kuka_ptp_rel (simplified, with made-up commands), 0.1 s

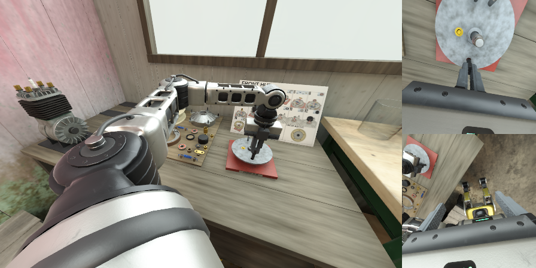R joints 163 -9 -133 52 -7 109 -135, 341 25 488, 0 0 -100, 0 -100 0, 110. L joints 93 59 -93 95 91 -89 82, 465 310 102, 0 0 -100, 71 -71 0, 7. Torso joints 355. Base. Head 60 35. Camera 85 76 446, 42 71 -57, 86 -51 0

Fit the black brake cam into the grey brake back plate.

L: PTP_REL {A1 -0.38, A2 0.01, A3 -0.09, A4 -0.03, A5 -0.24, A6 0.39, A7 -0.03}
L: GRIP(0.0)
